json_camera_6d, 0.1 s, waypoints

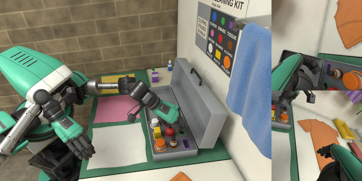R -203 204 702, 10 83 55, 82 24 -52, 96, tips 15 -12 123, 21 106 124, 4 106 125, -13 107 122, -28 104 102. L 150 151 787, 31 59 74, -82 -23 53, 35, tips 15 -21 125, 24 -71 125, 7 -71 126, -10 -40 66, -21 -40 59. Base. Camera 707, -10 -83 -55
{"right": {"position": [-0.203, 0.204, 0.702], "rotation": [0.563, -0.497, 0.660, 0.821, 0.243, -0.517], "gripper": 0.096, "thumb": [0.015, -0.012, 0.123], "index": [0.021, 0.106, 0.124], "middle": [0.004, 0.106, 0.125], "ring": [-0.013, 0.107, 0.122], "little": [-0.028, 0.104, 0.102]}, "left": {"position": [0.150, 0.151, 0.787], "rotation": [-0.481, 0.775, -0.409, -0.818, -0.230, 0.527], "gripper": 0.035, "thumb": [0.015, -0.021, 0.125], "index": [0.024, -0.071, 0.125], "middle": [0.007, -0.071, 0.126], "ring": [-0.010, -0.040, 0.066], "little": [-0.021, -0.040, 0.059]}, "base": [0.000, 0.000, 0.000]}

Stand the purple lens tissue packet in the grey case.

{"right": {"position": [-0.202, 0.204, 0.704], "rotation": [0.562, -0.500, 0.659, 0.822, 0.244, -0.515], "gripper": 0.096, "thumb": [0.015, -0.012, 0.123], "index": [0.021, 0.106, 0.124], "middle": [0.004, 0.106, 0.125], "ring": [-0.013, 0.107, 0.122], "little": [-0.028, 0.104, 0.102]}, "left": {"position": [0.141, 0.096, 0.870], "rotation": [-0.267, 0.707, -0.655, -0.939, -0.037, 0.343], "gripper": 0.035, "thumb": [0.014, -0.021, 0.125], "index": [0.024, -0.071, 0.125], "middle": [0.007, -0.071, 0.126], "ring": [-0.010, -0.040, 0.066], "little": [-0.021, -0.040, 0.059]}, "base": [0.000, 0.000, -0.001]}
